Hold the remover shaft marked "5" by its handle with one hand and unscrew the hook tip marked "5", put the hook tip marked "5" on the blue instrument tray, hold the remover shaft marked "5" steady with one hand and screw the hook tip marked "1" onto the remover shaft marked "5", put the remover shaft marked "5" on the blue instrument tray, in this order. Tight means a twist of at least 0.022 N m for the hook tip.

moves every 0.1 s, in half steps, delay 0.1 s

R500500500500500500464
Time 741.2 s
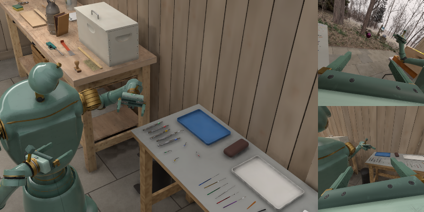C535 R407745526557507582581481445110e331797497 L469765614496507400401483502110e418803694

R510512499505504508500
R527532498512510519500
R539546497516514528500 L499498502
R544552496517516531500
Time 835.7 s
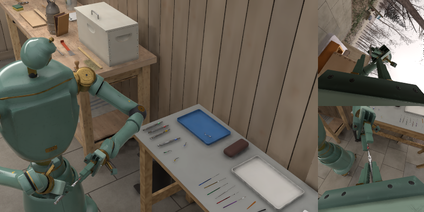C535 R420766491540574554590482460009e336741497 L426768505457493410535407491020e477770621

hold
L498500499
hold
L500500500500500500482
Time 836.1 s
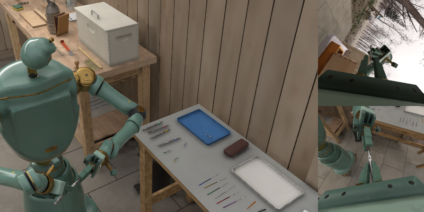C535 R420766491540574554590482460009e336741497 L425768504457493410535407491018e477770620

hold
hold
L499498502
L499498502489498479500e510480494
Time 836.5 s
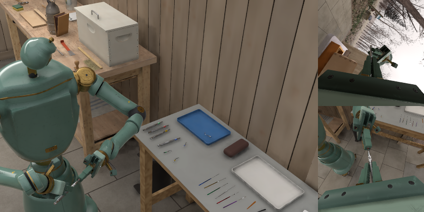C535 R420766491540574554590482460009e336741497 L425768504457493410535407491004e477771620

L499498502472494441500
L500498500459492413500
L498498499455492403500
L497500501455492403500
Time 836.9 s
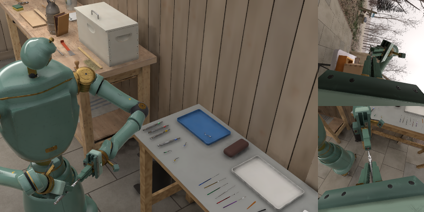C535 R420766491540574554590481460009e336741497 L425768504457493410481403516004e480762618

L497500501454492405500
L500500500453494402500
L500500500453494402500
L497498501453492402500e507466488
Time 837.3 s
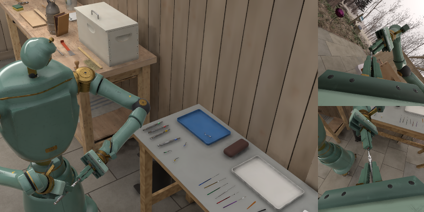C535 R420766491540574554590481459009e336741497 L425768504457493410425448540004e482756616

L497500501454492405500
L497498501455492403500
L497500501453492402500
L498498499453492402500e503464483
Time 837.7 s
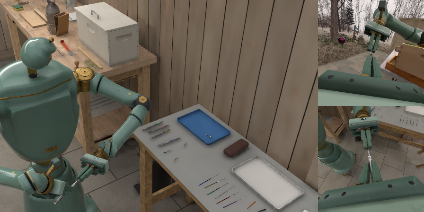C535 R420766491539574554590482460009e336741497 L425768504457493410411523540004e483750613

L498500499453492402500
L498500499455492403500
L497500501455492403500
L497498501464494423500
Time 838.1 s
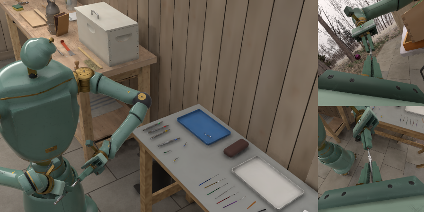C535 R420766491539575554590482460009e336741496 L425768504458493410450585517004e483744610

L497498501482498459500
hold
hold
hold
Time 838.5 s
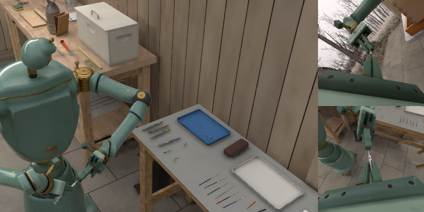C535 R420766491539575554590482460009e336741496 L425768504458493410466594509004e483742610

L498500499502500501514
hold
hold
hold
L499498502510502522500e499502502
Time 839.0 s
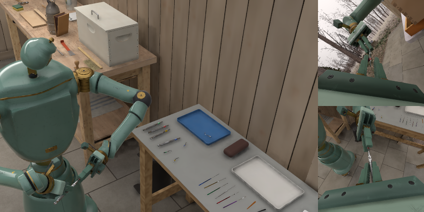C535 R420766491540574554590481460009e336741496 L425768503458494410466593510018e483742609

L499498502528506563500
L501498503542508593500
L501500503549508601500e501530514
L499498502550508604500
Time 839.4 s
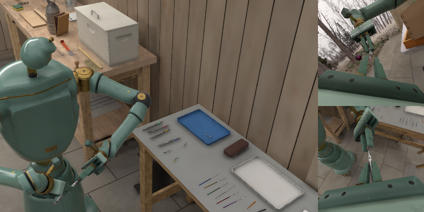C535 R420766491540574554590482460009e336741497 L425768504457493410428562530018e483747612

L497498501550508604500
L499500502550508604500e497530512
L501498503548508603500
L501498503549510601500
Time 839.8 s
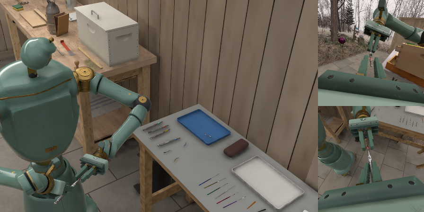C535 R420766491540574554590482460009e336741497 L425768504457493410411484543018e483753614

L499500502550510604500e493532512
L500498500550508604500
L500498500548508603500
L499500502549508601500
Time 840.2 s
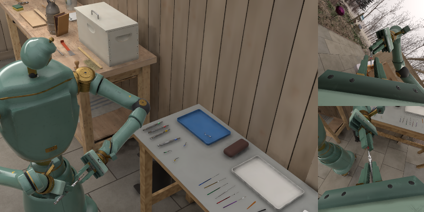C535 R420766491540574554590481460009e336741497 L425768503457493410454416529018e481761617

L499500502551508602500e488538512
L499496502548508603500e484538511
L501498503548508603500
L501498503550508604500
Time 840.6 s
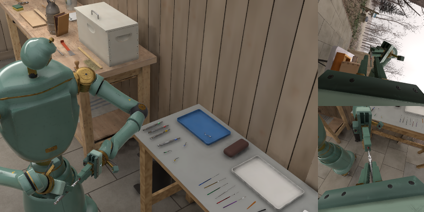C535 R420766491540574554590482460009e336741497 L425768504457493410527404495018e477769620

L499500502550510604500
L498498499549508601500
L500500500549508601500
L499496502547508600500
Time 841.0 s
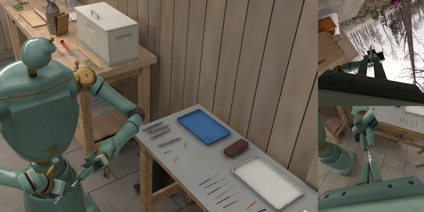C535 R420766491540574554590482460009e336741497 L425768503458493410582456465018e476772620

L499500502548508603500
L499498502548510603500
L499500502549510601500
L499498502549508601500
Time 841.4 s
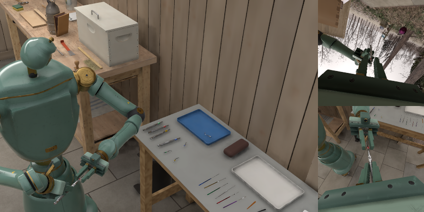C535 R420766491540574554590482460009e336741497 L425768504457493410583537458018e475773621

L500498500549508601500
L500500500549510601500
L500498500548510603500
L499498502548508603500
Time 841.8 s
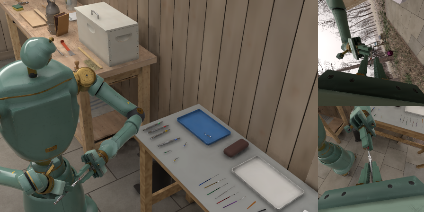C535 R420766491540574554590482460009e336741497 L425768504457493410529593479018e475773621

L499498502551508602500
L499498502539508579500
L499498502519504539500
hold
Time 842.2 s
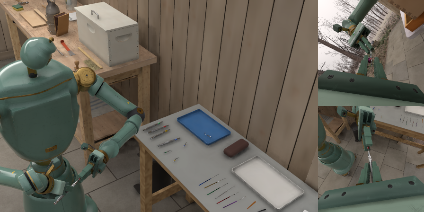C535 R420766491540574554590482460009e336741497 L425768504457494410466594509018e475773621

hold
hold
hold
L500500500500500500482
hold
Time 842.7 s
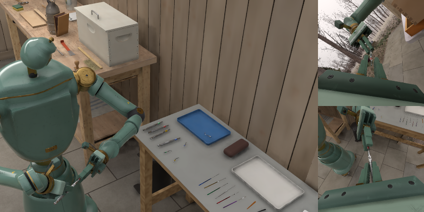C535 R420766491540574554590482460009e336741497 L425768504457494410465593510010e475773621

hold
hold
L497498501488498477500
L497498501470494438500
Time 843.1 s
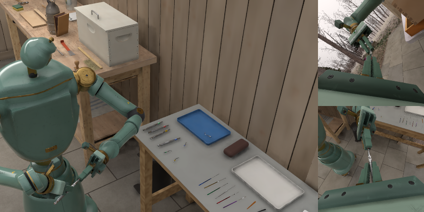C535 R420766491540574554590481460009e336741497 L425768504457494410471595507004e475774621

L499498502455492408500
L499498502451492399500
L499500502452492397500
L499500502452490397500
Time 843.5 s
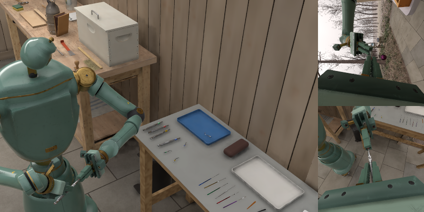C535 R420766491540574554590482460009e336741497 L425768504458493410540588475004e475774621

L499500502451492399500
L500498500451492399500
L500498500450492396500
L497498501450490396500
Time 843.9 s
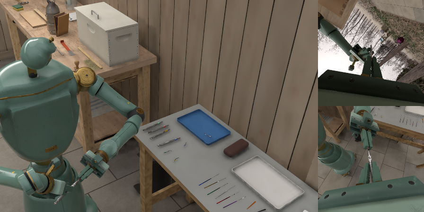C535 R420766491540574554590481460009e336741497 L425768504457493410587524457004e475773621

L497500501451490399500
L499500502451490399500
L500500500452492397500
L500500500452492397500
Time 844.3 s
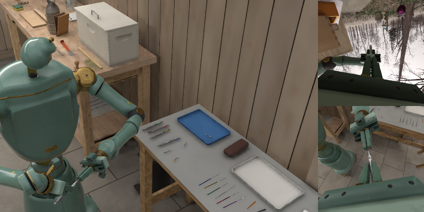C535 R420766491540574554590481460009e336741497 L425768504457493410577444468004e475773620

L500500500449490398500
L499500502451490399500e509488496
L499500502451490399500e517470491
L500498500452492397500
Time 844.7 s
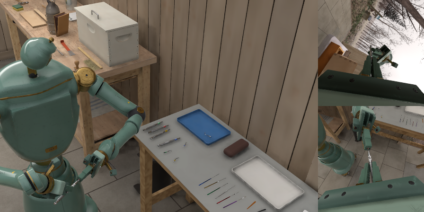C535 R420766491540574554590482460009e336741496 L425768504457493410516401501004e477770620

L498498499452492397500
L498500499450492396500
L500500500449492398500
L500500500451492399500e513460487
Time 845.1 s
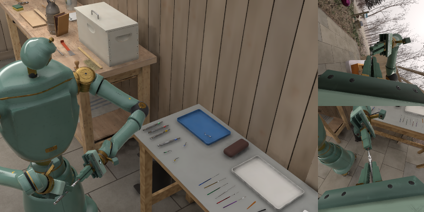C535 R420766491540574554590481460009e336741497 L425768504457493410444424533004e480762617

L497498501452490397500
L497498501452490397500
L498498499450492396500
L498500499450494396500
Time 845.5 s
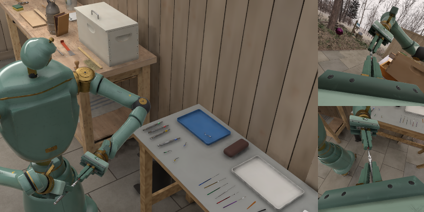C535 R420766491540574554590482460009e336741496 L425768504457493410410496543004e483753615

L498500499452492397500e503464483
L497500501451492399500
L497498501450492396500
L497500501450492396500
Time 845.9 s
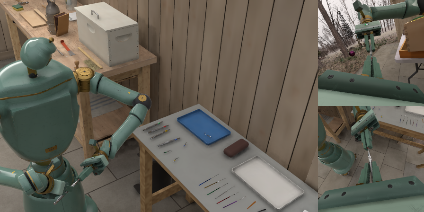C535 R420766491539575554590482460009e336741497 L425768504457493410435572525004e483747612

L497500501462494419500e499470486
L497500501482498459500
hold
hold
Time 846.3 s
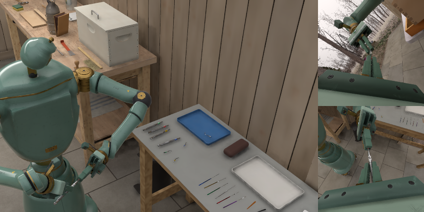C535 R420766491539575554590482460009e336741497 L425768504457493410466593509004e483743610

L498500499500500500514
hold
L497498501
hold
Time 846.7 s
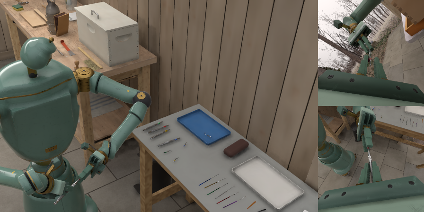C535 R420766491540574554590481460009e336741497 L425768503457493410466594509018e483743610

L499498502505500508500
L500498500521504543500
L499498502538506581500
L501498503546508599500e501530514
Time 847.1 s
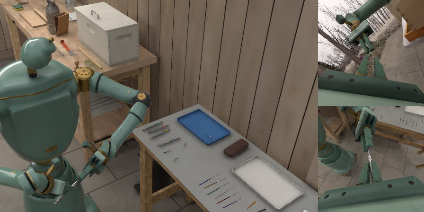C535 R420766491540574554590482460009e336741497 L425768503457494410441577523018e483746611

L501498503548508603500
L500498500550508604500
L499500502550508604500e496534514
L499498502548508603500
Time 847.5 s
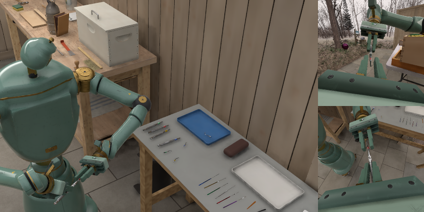C535 R420766491540574554590482460009e336741496 L425768503457494410410504543018e483753614

L500498500548508603500e493532512
L502498501548510603500
L499498502550510604500
L499500502551508602500
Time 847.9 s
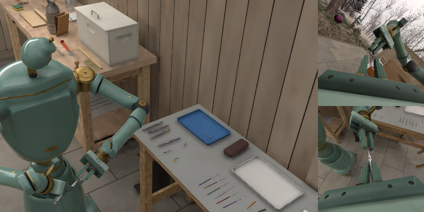C535 R420766491540574554590482460009e336741497 L425768503457493410439429535018e481760617

L499498502549508601500e488536512
L499498502548508603500
L499498502550508604500
L499500502550508604500
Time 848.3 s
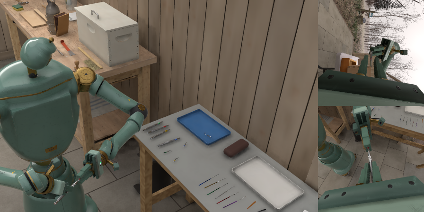C535 R420766491540574554590482460009e336741497 L425768503457493410508400504018e478769619

L499498502548508603500
L500498500549508601500
L500498500549510601500
L499500502549508601500
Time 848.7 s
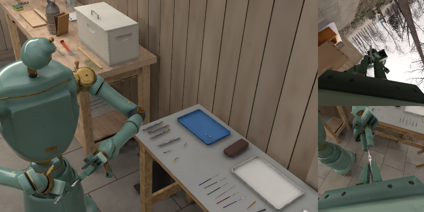C535 R420766491540574554590481460009e336741497 L425768503457493410573438470018e476772620

L499500502548508603500
L499498502549508601500
L499498502549510601500
L499498502549510601500
